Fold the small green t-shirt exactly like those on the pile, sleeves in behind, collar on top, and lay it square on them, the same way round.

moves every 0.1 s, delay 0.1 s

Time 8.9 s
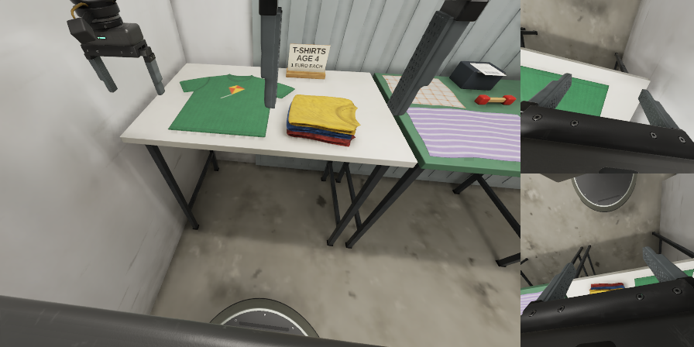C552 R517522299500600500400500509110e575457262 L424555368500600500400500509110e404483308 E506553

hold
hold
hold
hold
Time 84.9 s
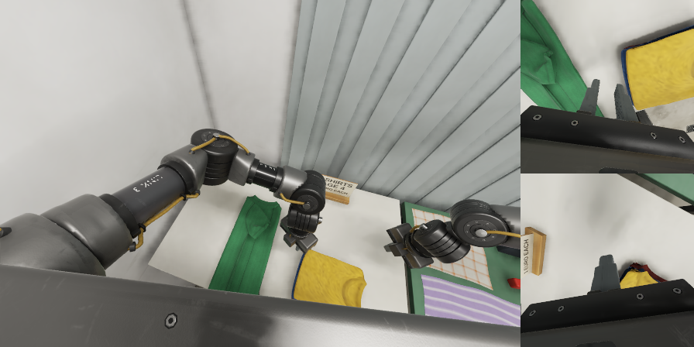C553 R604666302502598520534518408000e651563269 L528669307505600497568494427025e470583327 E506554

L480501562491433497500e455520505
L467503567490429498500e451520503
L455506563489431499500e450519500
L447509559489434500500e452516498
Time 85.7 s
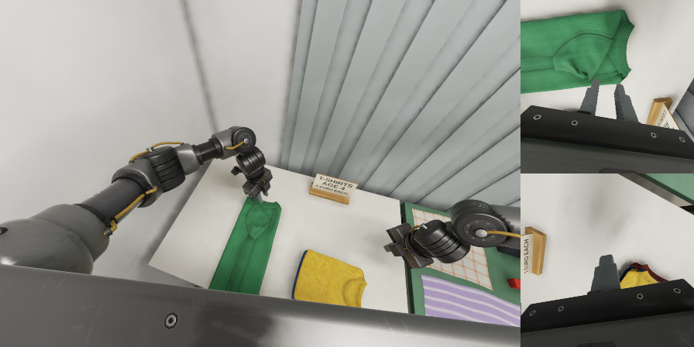C553 R604666302502598520534518408000e652563269 L498673352519598493553495585025e434596327 E506554

L483503509497486501500
hold
hold
hold
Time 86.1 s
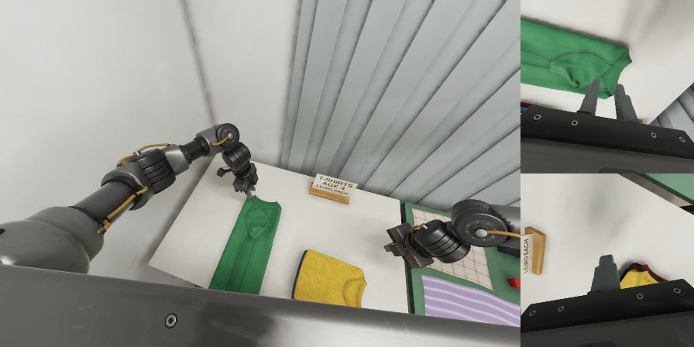C553 R604666302502598520534518408000e652563269 L489674357520598493530501595025e429597326 E506554

hold
hold
L503500500501501499500
L510499500502503497500
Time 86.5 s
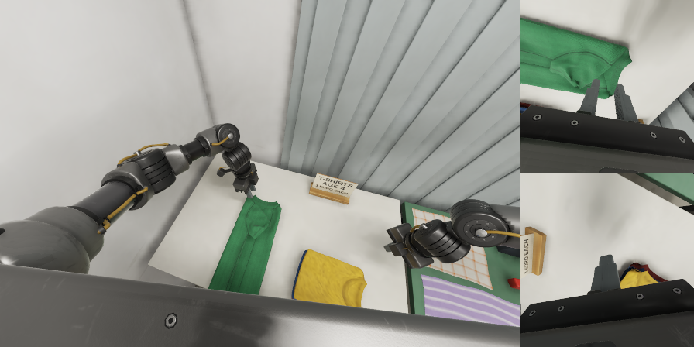C553 R604666302502598520534518408000e652563269 L490674357520598493531500595025e429597326 E506554

L521499501505505493500e503512492
L531497503507506490500e506519487
L537495504510507488500e507524483
L541492507513507487500e508527480
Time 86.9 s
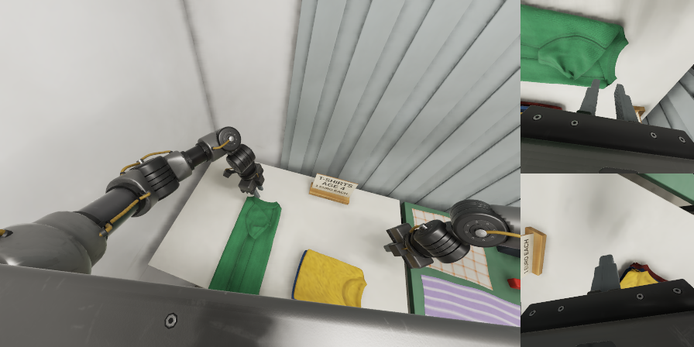C553 R604666302502598520534518408000e652563269 L499674358529596499537490592025e430601323 E506554

L538490511515506487500e509531475
L530489515516503488500e509534470
L518490518515500491500e509535465
L503494520514497494500e509535462
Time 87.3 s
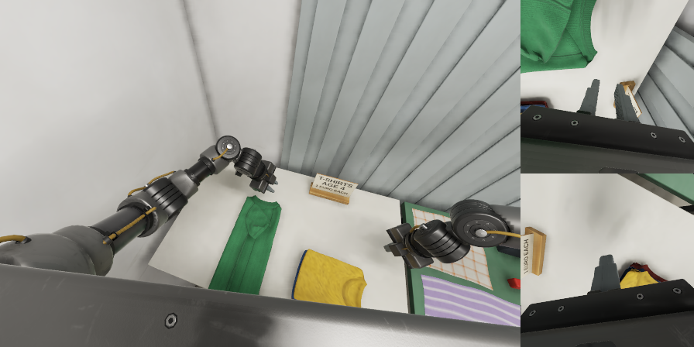C553 R604666302502598520534518408000e651563269 L513669363545588515540465585025e434613314 E506554

L487499519512494498500e508533459
L473507515509492501500e507530458
L462514510505492504500e506527459
L456520503502492506500e506523461
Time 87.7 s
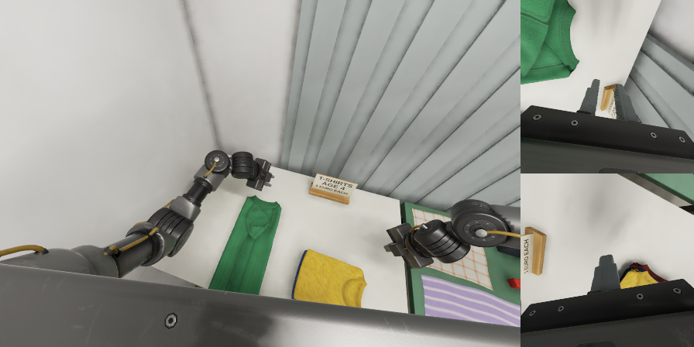C553 R604666302502598520534518408000e652563269 L507670370545584531533452582025e438625299 E506554

L456521497500492506500e505519464
L460521493498494506500e503514470
L468517492498495505500e502510478
L479511494498497504500e501506486
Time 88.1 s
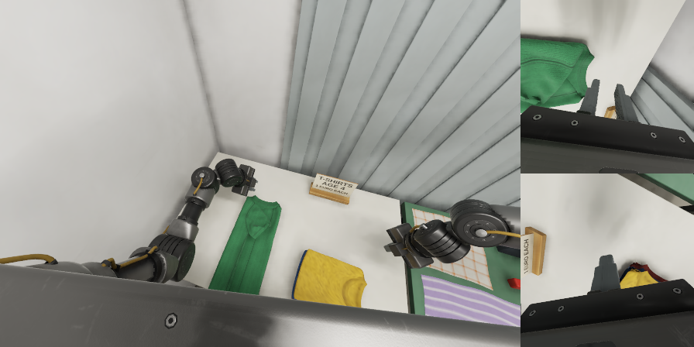C553 R604666302502598520534518408000e652563269 L490678369535587533529456585025e441633285 E506554

L490506496e501503493
hold
L500500500
hold
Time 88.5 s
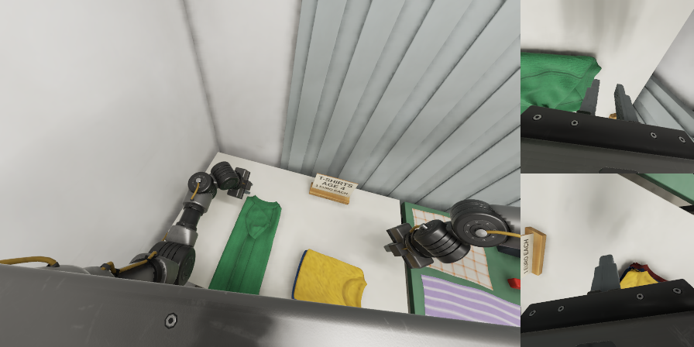C553 R604666302502598520534518408000e652563269 L486681367533589533528458586025e441635281 E506554

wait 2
R496500505501499500500
R489501515503497501500
R479502528507494502500
R467502541510492503500e488517518
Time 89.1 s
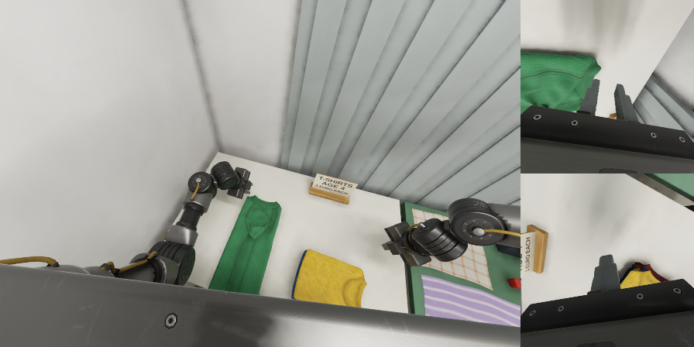C553 R602666305501598522536520409000e651563271 L486680367532589533528458586025e441635281 E506554

R453500551513490504500e484524522
R440498559516490506500e477530526
R428495564518490507500e472536527
R418490567520491509500e465542527
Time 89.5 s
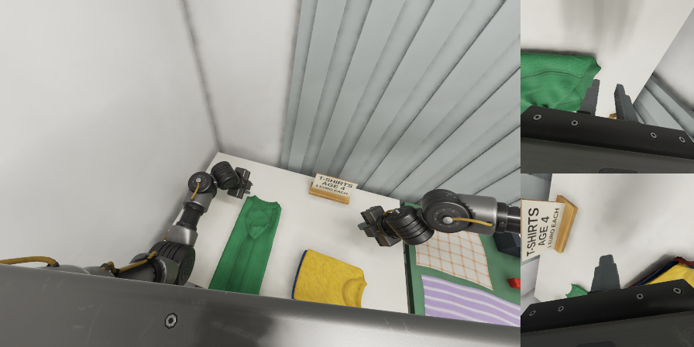C553 R584667324492592537545537419000e644572280 L486680367532589533528458586025e441635281 E506554

R410483567521494510500e459550523
R409478563520498511500e453555518
R412474558519502512500e447559511
R422473552516507512500e442561503
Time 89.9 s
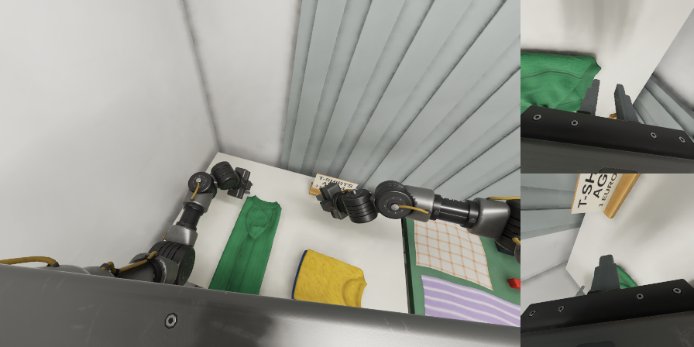C553 R549661350476577559545562436000e627591290 L486681367532589533528458586025e441635281 E506554

R437476544512513512500e438560494
R453482536506517512500e435557485
R471494526500520511500e435551478
R484507517495521510500e434546473
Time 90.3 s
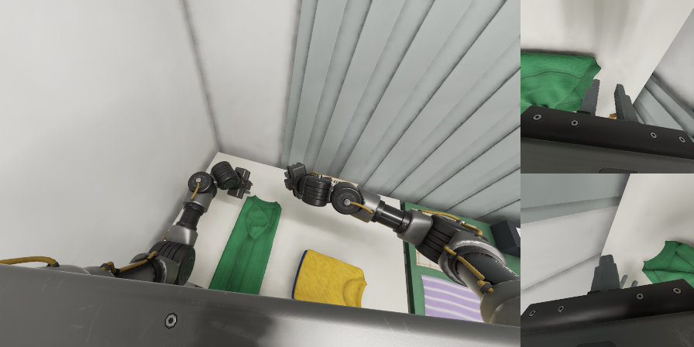C553 R522652368475563574524578442000e603614289 L486681367532589533528458586025e442635281 E506554

R495521505490521508500e437538470
R501532494486520507500e441530469
R504540484483518507500e447523469
R504542476482516506500e454516471
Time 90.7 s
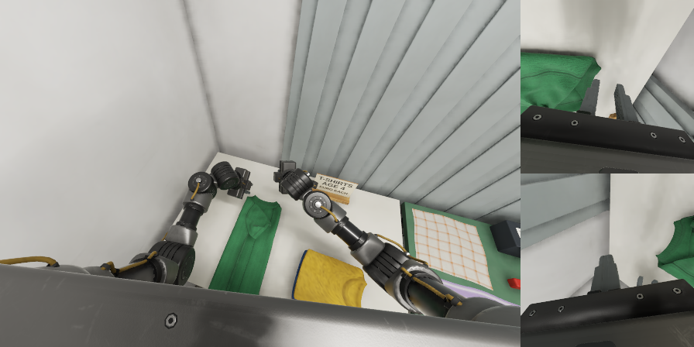C553 R518659372488571570496570429000e576631276 L486681367532589533528458586025e441635281 E506554

R503541472482513506500e460511474
R500536472485510505500e468507479
R500529475488508504500e476505484
R499519482492505502500e484503490
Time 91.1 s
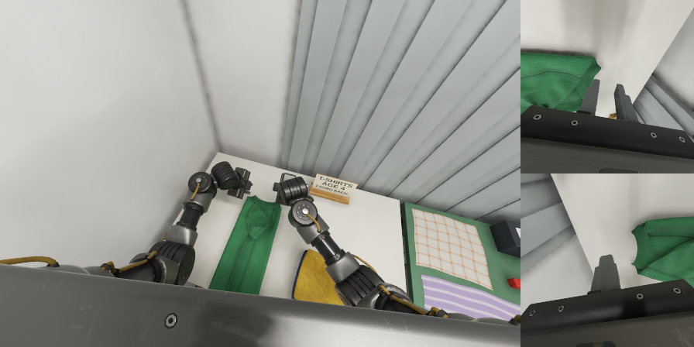C553 R519676362492585552477550416000e560636265 L486681367532589533528458586025e441635281 E506554

R500509491495502501500
hold
hold
R500500500
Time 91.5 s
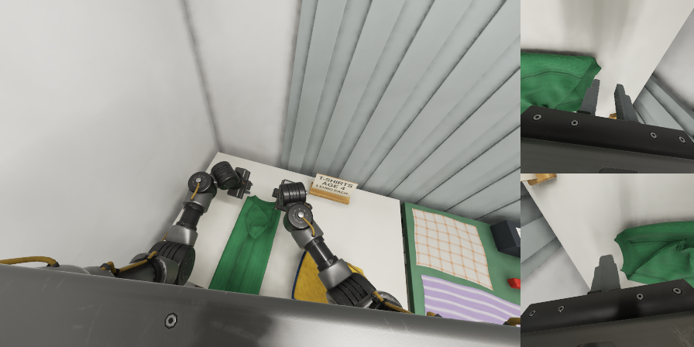C553 R519680357492589545472542414000e555637262 L486680367532589533528458586025e442635281 E506554

hold
R500500500500500500510
R500501498498500500507 L500501498498500501500
R499503496496500501512 L499503497496500502503
R498506494493501501500 L499505495493499503500
